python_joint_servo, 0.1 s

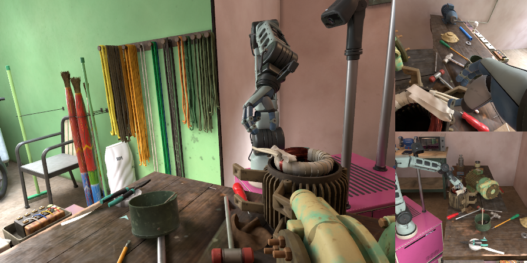R joints -75 -7 -6 119 -38 40 99, 495 380 256, -7 42 -91, 100 4 -5, 35, tips 13 15 104, 20 63 105, 5 63 105, -8 34 55, -18 33 50. Camera 780 979 419, -18 -95 -24, -98 20 -7
arm.servo_j([-1.303, -0.130, -0.098, 2.071, -0.661, 0.695, 1.725])
arm.gripper.move(0.035)
arm.move_thumb(0.013, 0.015, 0.104)
arm.move_index(0.020, 0.063, 0.105)
arm.move_middle(0.005, 0.063, 0.105)
arm.move_ring(-0.008, 0.034, 0.055)
arm.move_little(-0.018, 0.033, 0.050)

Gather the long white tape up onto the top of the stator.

arm.servo_j([-1.329, -0.154, -0.130, 2.033, -0.623, 0.739, 1.662])
arm.gripper.move(0.070)
arm.move_thumb(0.013, -0.004, 0.104)
arm.move_index(0.020, 0.082, 0.105)
arm.move_middle(0.005, 0.084, 0.105)
